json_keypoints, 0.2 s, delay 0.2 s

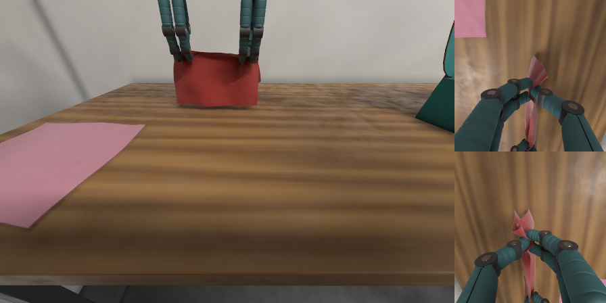R 567 -45 925, 10 1 -99, -99 4 -10, 0, tips 0 -9 146, 12 3 147, -12 4 147. L 572 92 927, 10 0 -100, 99 -4 10, 0, tips 0 8 146, 12 -5 147, -12 -5 147. Base. Head 0 35. Camera 185 0 939, 82 0 -57, 0 -100 0
{"right": {"points": [554.6, -45.8, 1044.3, 576.6, -45.3, 926.0, 556.7, -44.5, 924.0], "thumb": [0.0, -9.1, 145.6], "index": [11.5, 2.9, 146.7], "middle": [-11.5, 4.4, 146.7]}, "left": {"points": [560.5, 91.7, 1046.6, 582.3, 91.3, 928.2, 562.4, 92.0, 926.2], "thumb": [0.0, 8.2, 145.9], "index": [11.5, -4.8, 147.1], "middle": [-11.5, -4.7, 146.8]}, "base": [0.0, 0.0, 0.000], "head": [-0.002, 0.611]}

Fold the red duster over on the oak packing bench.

{"right": {"points": [539.7, -45.9, 1043.3, 562.7, -45.2, 925.1, 542.9, -44.5, 922.9], "thumb": [0.0, 15.7, 131.1], "index": [11.5, -15.4, 136.5], "middle": [-11.5, -14.6, 136.8]}, "left": {"points": [543.4, 91.3, 1046.4, 566.2, 91.2, 928.2, 546.4, 91.7, 926.0], "thumb": [0.0, -17.9, 130.5], "index": [11.5, 15.6, 135.9], "middle": [-11.5, 14.5, 136.6]}, "base": [0.0, -0.2, 0.000]}
